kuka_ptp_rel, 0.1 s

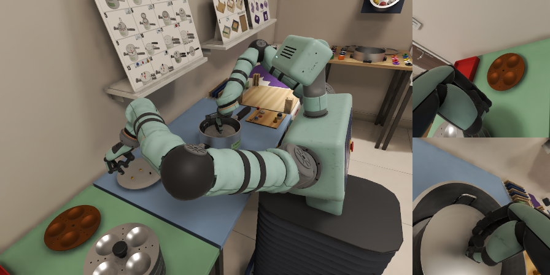R joints 129 43 -104 118 -129 113 -69, 460 -90 113, 1 -1 -100, 64 -77 1, 19, tips 12 24 104, 20 55 105, 5 56 105. L joints 143 90 -122 109 -131 99 -118, 534 391 217, 0 0 -100, -64 -77 0, 0, tips 18 -37 68, 15 -40 104, 5 -37 63. Torso joints 165. Base. Camera 29 708 685, 44 -70 -56, -86 -50 -5

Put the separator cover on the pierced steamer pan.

R: GRIP(34.6)
R: SET_thumb({thumb_x 0.0, thumb_y -4.4, thumb_z 0.0})
R: SET_index({index_x 0.0, index_y 3.7, index_z -0.1})
R: SET_middle({middle_x 0.0, middle_y 3.8, middle_z -0.1})
